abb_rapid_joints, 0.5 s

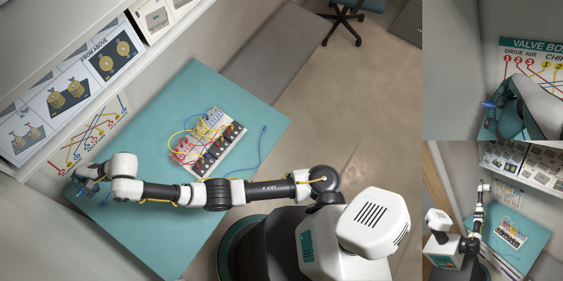R joints 76 -4 49 -4 -73 53, 781 -176 292, 36 46 -81, 79 -62 0, 2, tips 18 34 106, 18 58 108, 7 45 66, -10 42 59, -22 41 53. Torso joints 340. Base. Camera 419 76 1272, -5 -41 -91, -100 1 5
MoveAbsJ [75.8,-3.6,49.0,-3.7,-73.1,52.7], vmax, fine, tool0;
g_MoveTo 2.1;
Set_thumb [17.6,34.1,106.1];
Set_index [18.4,57.7,107.8];
Set_middle [6.7,44.6,66.1];
Set_ring [-9.7,41.5,58.9];
Set_little [-21.7,41.0,53.3];
Set_torso [339.7];
Set_base [0.0,0.0,0.0];

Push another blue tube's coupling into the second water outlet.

MoveAbsJ [77.8,-3.5,48.4,-3.4,-73.9,52.8], vmax, fine, tool0;
g_MoveTo 0.0;
Set_thumb [17.7,36.2,105.0];
Set_index [18.7,55.0,106.4];
Set_middle [6.7,44.6,66.3];
Set_little [-21.5,41.0,53.4];
